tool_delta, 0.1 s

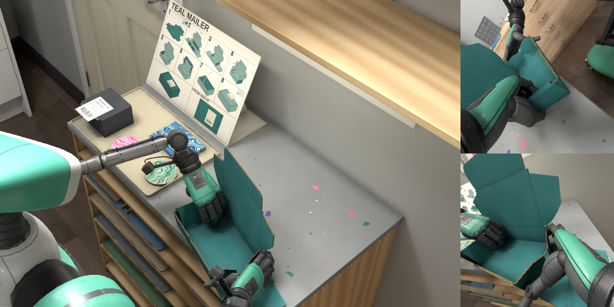R 16 1237 861, -39 59 71, 84 -10 54, 96, tips 15 -36 107, 20 131 106, 4 130 108, -12 131 104, -30 123 86. L -64 1246 1036, 14 99 7, -49 1 87, 28, tips 15 -26 124, 21 -68 124, 4 -70 125, -12 -68 121, -27 -69 109. Base. Camera 2083, 0 70 71, 100 -1 0

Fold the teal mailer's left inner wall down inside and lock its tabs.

R504502508492499506500t500500500i501497503m500499500r500500500l499502497 L502501509498500500499t501497499i500496501m500499500r500500500l500500500 B500500500
